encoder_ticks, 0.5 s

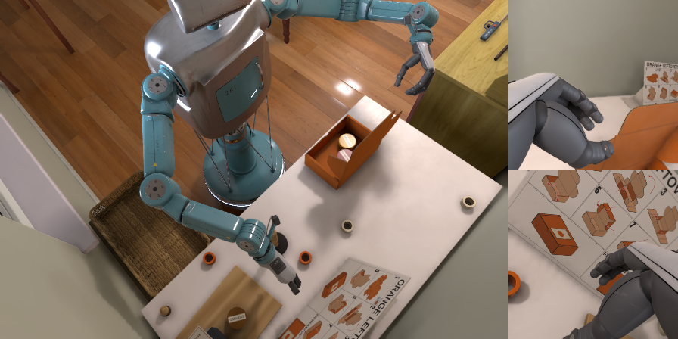R joints 82 47 -79 71 59 -55 36, 658 -352 915, 0 0 -100, 100 -9 0, 84, tips 15 -3 124, 21 96 126, 4 96 125. L joints 56 53 -22 79 105 -70 20, 574 302 1092, -9 -82 -56, -99 12 0, 26, tips 15 -26 124, 21 -67 126, 4 -68 125. Torso joints 293. Base. Camera 796 -459 2021, -37 24 -90, 72 69 -11
2979,2585,1154,2861,2722,1426,2457,84,15,-3,124,21,96,126,4,96,125,2690,2655,1800,2946,3243,1249,2272,26,15,-26,124,21,-67,126,4,-68,125,293,0,0,2048

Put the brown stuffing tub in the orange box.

2949,2676,1186,2724,2827,1497,2300,84,15,-3,124,21,96,126,4,96,125,2690,2654,1799,2944,3243,1248,2271,27,15,-26,124,21,-67,126,4,-67,125,294,0,0,2048
